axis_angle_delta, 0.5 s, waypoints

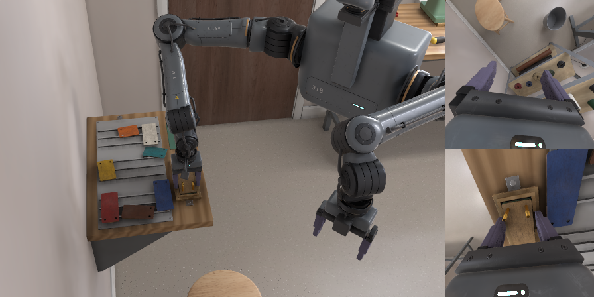R 380 -352 26, -1 1 -100, 70 -71 -1, 63. L 584 219 412, 0 0 -100, 0 100 0, 94. Base. Camera 1282 328 1331, -60 -37 -71, -56 83 5

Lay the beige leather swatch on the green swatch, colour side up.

right position: 0.0 -0.1 2.8; rotation: 0.94 -0.34 -0.04 0.1; gripper: 6.2
left position: 0.0 0.0 0.0
base: 0.0 0.0 0.0
